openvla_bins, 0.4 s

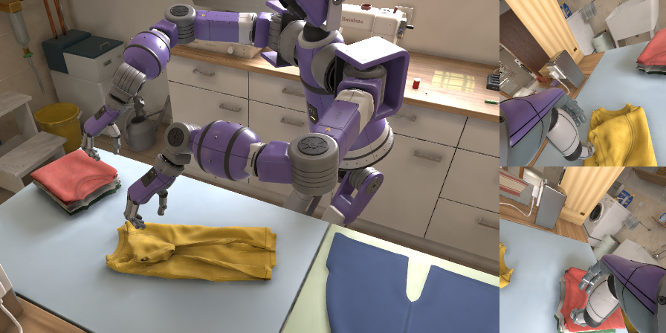R -405 -38 1191, 0 79 61, -88 29 -38, 36, tips 15 21 124, 21 72 125, 4 73 125, -12 72 121. L -238 115 1009, 0 79 61, 88 -29 37, 36, tips 15 -21 124, 21 -72 125, 4 -73 125, -13 -73 121. Base. Camera 850, 0 -79 -61

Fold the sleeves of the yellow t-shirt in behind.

156 136 118 126 131 131 76 128 131 128 128 126 128 128 126 128 128 126 128 142 131 124 129 134 135 77 128 124 128 128 130 128 128 130 128 128 129 128 128 128 128
